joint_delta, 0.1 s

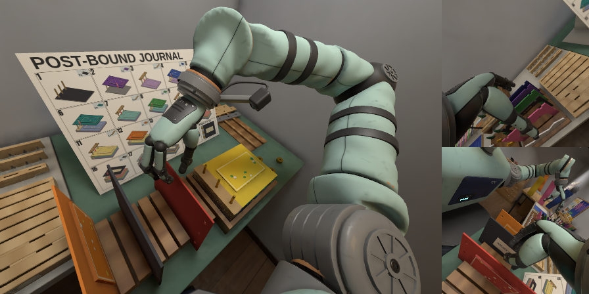R joints 128 96 -85 130 -51 73 124, 351 -146 195, -19 7 -98, -4 100 8, 15, tips 13 25 104, 18 52 105, 3 54 105. L joints 91 105 -31 134 131 -105 93, 431 270 234, 0 0 -100, -100 0 0, 81, tips 13 10 103, 18 -89 104, 3 -90 105. Torso joints 112. Base. Head -44 31. Camera 222 -63 413, 42 -59 -69, -66 -72 22

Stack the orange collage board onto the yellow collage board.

R512386503471505429594499t500500501i500502500m500500500 L500501501500501501499500 B500500500
